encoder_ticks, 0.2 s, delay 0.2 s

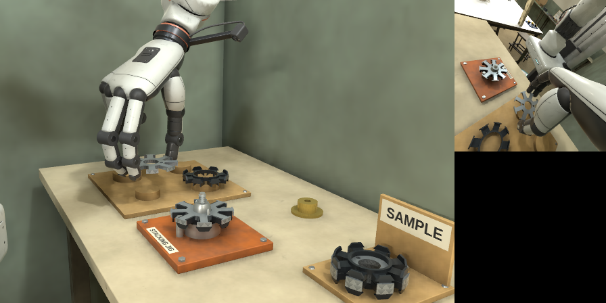R joints -50 33 91 -37 114 144, 366 339 79, 0 0 -100, -67 -74 0, 82, tips 21 14 177, 34 117 178, 9 117 178, -14 59 81, -31 59 74. Torso joints 467. Camera 374 -414 290, 15 95 -26, 99 -15 2
1481,2418,3081,1632,3349,3681,82,21,14,177,34,117,178,9,117,178,-14,59,81,-31,59,74,467

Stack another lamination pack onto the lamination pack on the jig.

1582,2379,3111,1677,3364,3749,67,22,26,177,34,112,178,9,113,177,-15,61,79,-31,60,72,467
